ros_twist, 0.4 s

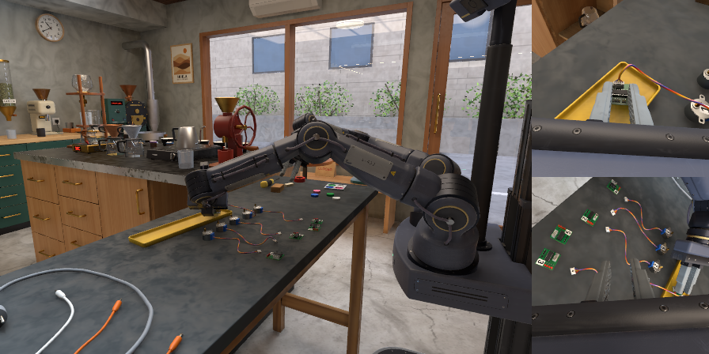R 501 92 141, 0 76 -65, 78 41 48, 24. L 717 190 32, 35 -77 -53, -91 -42 0, 19. Camera 148 1040 349, 40 -89 -21, -91 -41 0

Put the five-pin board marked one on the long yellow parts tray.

right_twist: {linear: {x: 0.000, y: 0.000, z: 0.000}, angular: {x: 0.00, y: 0.00, z: 0.00}}
right_gripper: {position: 0.024}
left_twist: {linear: {x: -0.002, y: 0.000, z: -0.024}, angular: {x: 0.00, y: 0.00, z: 0.00}}
left_gripper: {position: 0.015}
